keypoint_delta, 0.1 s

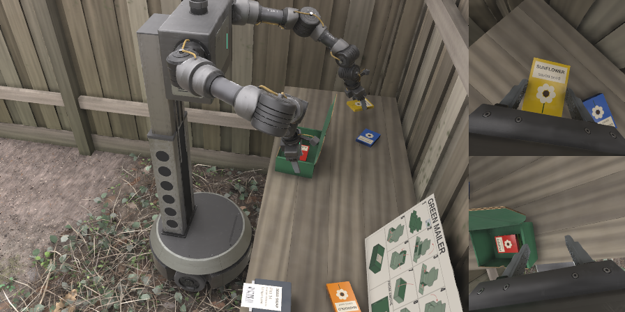R 244 987 1133, 30 94 14, -20 21 -96, 70. L 610 1062 1652, 44 88 15, 32 0 -95, 74. Base. Camera 1948, 0 65 76, 100 -1 0

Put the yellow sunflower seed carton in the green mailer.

R502500500 L502500500498501504501501495 B484500488
